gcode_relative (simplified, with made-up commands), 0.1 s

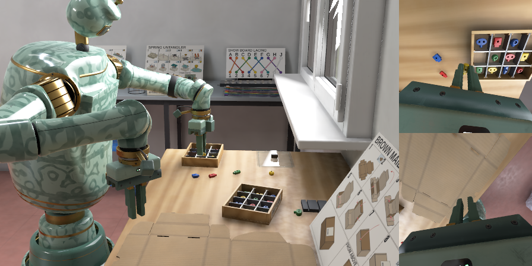R 345 -402 128, 0 0 -100, -70 -71 0, 12. L 437 189 66, 1 -1 -100, 32 95 -1, 11. Base. Camera 569 -1267 574, -9 95 -29, 100 9 -1

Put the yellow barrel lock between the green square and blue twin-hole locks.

T2 G91 G1 X-2.3 Y7.9 Z-4.1 A-0.1 B0.1 C3.1 S9.5
